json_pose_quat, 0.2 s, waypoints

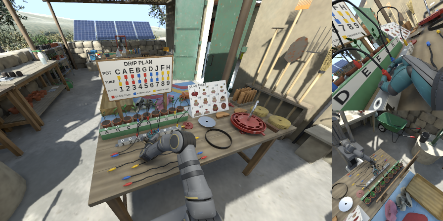R 658 18 886, 98 14 -17, 14 -99 0, 5, tips 18 27 90, 17 50 91, 5 38 52. Base. Head -20 34. Camera 22 129 1512, 78 -28 -57, -34 -94 0
{"arm": {"position": [0.658, 0.018, 0.886], "rotation": [0.048, -0.762, -0.054, -0.644], "gripper": 0.005, "thumb": [0.018, 0.027, 0.090], "index": [0.017, 0.050, 0.091], "middle": [0.005, 0.038, 0.052]}, "base": [0.000, 0.000, 0.000], "head": [-0.346, 0.601]}

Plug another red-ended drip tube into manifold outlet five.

{"arm": {"position": [0.640, 0.020, 0.892], "rotation": [0.060, -0.764, -0.073, -0.638], "gripper": 0.009, "thumb": [0.017, 0.023, 0.091], "index": [0.016, 0.055, 0.091], "middle": [0.005, 0.038, 0.053]}}
